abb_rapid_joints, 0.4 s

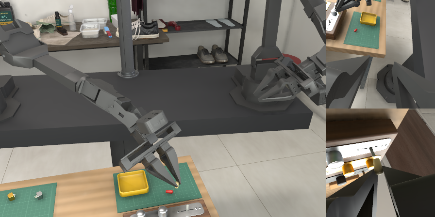R joints 55 52 53 -23 24 42, 499 103 92, 57 55 -61, -56 81 20, 8. L joints -5 -6 125 56 78 63, 346 332 201, 0 -81 -58, -100 0 0, 27. Camera 957 32 538, -86 8 -50, 10 99 -1
T_ROB_R: MoveAbsJ [55.2,52.3,53.2,-22.7,24.5,42.4], vmax, fine, tool0;
T_ROB_R: g_MoveTo 7.6;
T_ROB_L: MoveAbsJ [-5.4,-6.5,125.4,56.0,77.7,63.3], vmax, fine, tool0;
T_ROB_L: g_MoveTo 27.4;

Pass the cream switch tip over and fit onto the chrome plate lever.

T_ROB_R: MoveAbsJ [54.7,53.8,52.1,-26.5,21.2,34.3], vmax, fine, tool0;
T_ROB_R: g_MoveTo 0.0;
T_ROB_L: g_MoveTo 27.2;
